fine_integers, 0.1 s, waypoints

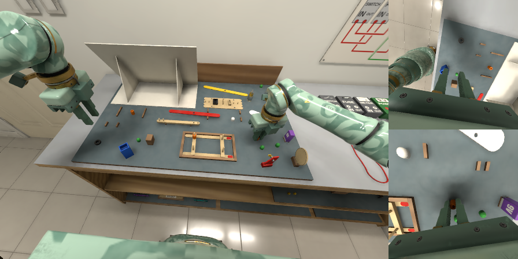R 508 -216 28, 0 0 -100, 27 -96 0, 13. L 420 342 187, 0 1 -100, 100 1 0, 25. Base. Camera 144 7 511, 62 6 -78, 9 -100 0
50850,-21635,2842,-31113,-4340,-79,1303,41960,34151,18683,-22040,-22260,-47,2473,0,0,0

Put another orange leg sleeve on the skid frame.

50850,-21635,3842,-31188,-4439,-10,31,42051,34229,18604,-22045,-22295,17,2474,0,0,0
